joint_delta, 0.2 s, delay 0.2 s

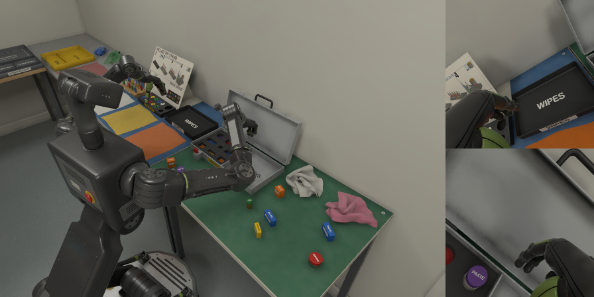R joints 69 26 -56 82 -142 86 -132, 632 -150 122, 0 -1 -100, 99 -10 0, 67, tips 15 6 125, 24 87 126, 6 88 125, -10 40 66, -21 39 60. L joints 73 56 -42 106 64 -97 36, 514 302 246, 0 0 -100, -100 0 0, 96, tips 15 12 123, 21 -106 124, 4 -106 125, -13 -107 122, -28 -104 102. Torso joints 357. Base. Camera -298 -767 937, 61 49 -62, 61 -79 -2

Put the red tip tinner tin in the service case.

R450654530662534542549499t500500500i500500500m500499500r500500500l499500500 L500500500499500501499500 B500500500
